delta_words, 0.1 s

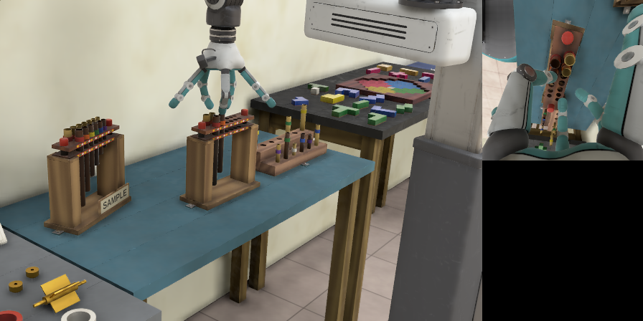R -29 392 1441, 0 100 -2, -20 2 98, 46, tips 0 -28 145, 113 -37 129, 19 26 146, -19 26 146, -113 -36 129. Base. Camera 1223, 2 34 94, 100 -5 0

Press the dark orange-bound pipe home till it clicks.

R away 2 tipaway 1 open 6t500492505i499500500m500499500r500500500l500500500 B500500500
